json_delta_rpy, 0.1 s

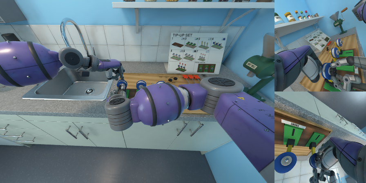R 496 95 123, 100 -1 4, 4 53 -85, 19, tips 15 29 124, 24 63 126, 6 63 125, -10 40 63. L 543 98 144, 14 -32 -93, -60 72 -34, 0, tips 21 -44 80, 17 -50 125, 6 -44 74, -10 -40 66. Base. Head 2 44. Camera 161 4 425, 72 3 -69, 4 -100 0

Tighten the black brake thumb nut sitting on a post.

{"right": {"position": {"x": 0.1, "y": 0.4, "z": -0.3}, "rotation": {"roll": 11.8, "pitch": -0.2, "yaw": 0.5}, "grip": 0.04, "thumb": {"thumb_x": -0.5, "thumb_y": 1.0, "thumb_z": 0.0}}, "left": {"index": {"index_x": -0.2, "index_y": -1.2, "index_z": 0.4}}}
